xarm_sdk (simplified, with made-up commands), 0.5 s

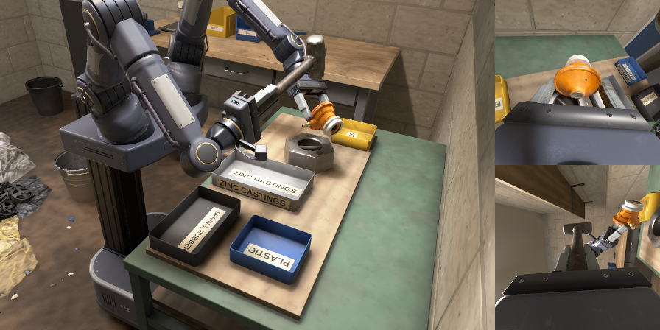R 539 -190 1171, 26 92 29, 7 28 -96, 25. L 604 16 1056, 65 -50 -58, -46 -86 22, 84. Base. Camera 812 -927 1501, -34 77 -55, 90 43 4
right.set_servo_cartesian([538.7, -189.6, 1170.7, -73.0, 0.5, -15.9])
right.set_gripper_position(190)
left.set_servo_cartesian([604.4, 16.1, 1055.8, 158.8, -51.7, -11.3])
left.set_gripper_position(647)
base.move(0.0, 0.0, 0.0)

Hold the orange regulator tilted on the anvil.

right.set_servo_cartesian([538.5, -188.9, 1174.5, -69.6, 0.5, -15.8])
right.set_gripper_position(0)
left.set_servo_cartesian([603.6, 14.6, 1016.1, 156.8, -54.1, -9.4])
left.set_gripper_position(575)
